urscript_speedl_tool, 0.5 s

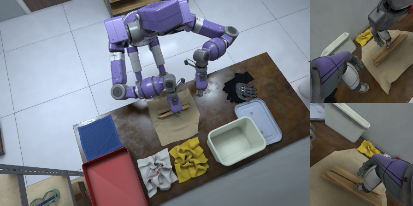R 125 1156 387, 0 100 -2, 33 -2 -94, 23, tips 15 25 124, 24 62 126, 6 64 125, -11 43 56. L 252 1117 509, 1 100 -2, -16 2 99, 50, tips 15 -14 124, 24 -79 125, 6 -79 125, -10 -41 66. Base. Camera 1200, 0 94 35, 100 0 0

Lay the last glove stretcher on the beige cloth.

speedl(in_tool([0.000, 0.000, 0.000, 0.00, 0.00, 0.00]), a=5) # right
rq_move(158) # right
set_thumb([0.000, -0.007, 0.000]) # right
set_index([0.000, 0.010, -0.002]) # right
set_middle([0.000, 0.004, 0.000]) # right
set_ring([0.002, -0.006, 0.017]) # right
speedl(in_tool([0.000, 0.000, 0.000, 0.00, 0.00, 0.00]), a=5) # left
rq_move(123) # left
set_thumb([0.000, 0.000, 0.000]) # left
set_index([0.000, 0.000, 0.000]) # left
set_middle([0.000, 0.000, 0.000]) # left
set_ring([0.000, 0.000, 0.000]) # left
set_base([0.000, 0.000, 0.000])
